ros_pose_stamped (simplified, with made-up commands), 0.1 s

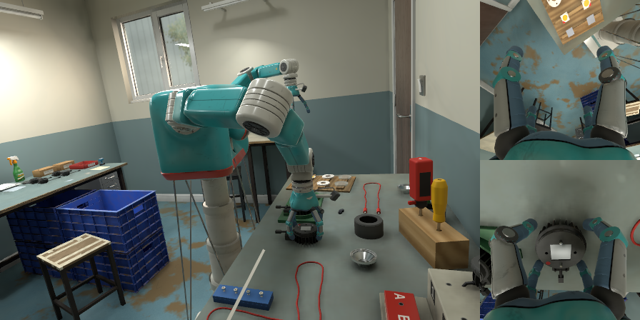R 345 -246 29, 0 -1 -100, -76 -65 1, 89, tips 0 -51 123, 51 0 123, 0 51 123, -51 0 123. L 314 395 319, -1 0 -100, 0 -100 0, 126, tips 0 73 123, 73 0 123, 0 -73 123, -73 0 123. Base. Camera 366 -1066 453, -22 95 -23, 97 20 -13
right_pose: {position: {x: 0.3446, y: -0.2458, z: 0.0288}, orientation: {x: 0.907, y: -0.420, z: 0.002, w: 0.007}}
right_gripper: {position: 0.0893}
right_thumb: {thumb_x: 0.0000, thumb_y: -0.0513, thumb_z: 0.1230}
right_index: {index_x: 0.0514, index_y: 0.0000, index_z: 0.1233}
right_middle: {middle_x: 0.0000, middle_y: 0.0514, middle_z: 0.1232}
right_ring: {ring_x: -0.0511, ring_y: 0.0000, ring_z: 0.1233}
left_pose: {position: {x: 0.3135, y: 0.3952, z: 0.3191}, orientation: {x: -1.000, y: 0.000, z: 0.003, w: 0.000}}
left_gripper: {position: 0.1261}
left_thumb: {thumb_x: 0.0000, thumb_y: 0.0727, thumb_z: 0.1231}
left_index: {index_x: 0.0728, index_y: 0.0000, index_z: 0.1231}
left_middle: {middle_x: 0.0000, middle_y: -0.0728, middle_z: 0.1231}
left_ring: {ring_x: -0.0728, ring_y: 0.0000, ring_z: 0.1231}
base: {forward: 0.0000, left: 0.0000, turn_left: 0.000}

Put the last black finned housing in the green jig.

right_pose: {position: {x: 0.3444, y: -0.2456, z: 0.0263}, orientation: {x: 0.907, y: -0.421, z: 0.002, w: 0.006}}
right_gripper: {position: 0.0900}
right_thumb: {thumb_x: 0.0000, thumb_y: -0.0522, thumb_z: 0.1229}
right_index: {index_x: 0.0516, index_y: 0.0000, index_z: 0.1233}
right_middle: {middle_x: 0.0000, middle_y: 0.0516, middle_z: 0.1232}
right_ring: {ring_x: -0.0522, ring_y: 0.0000, ring_z: 0.1232}
left_pose: {position: {x: 0.3136, y: 0.3953, z: 0.3190}, orientation: {x: -1.000, y: 0.000, z: 0.003, w: 0.000}}
